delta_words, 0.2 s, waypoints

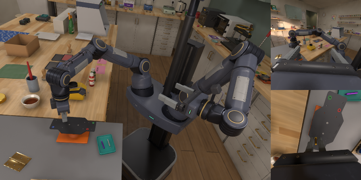R -245 615 565, 0 100 0, 42 0 -91, 15. L 185 361 512, -74 7 67, 67 3 74, 110. Camera 702, 8 59 81, 99 -14 0

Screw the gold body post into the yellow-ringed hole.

R right 0 ccw 12 close 15 L right 0 tipaway 0
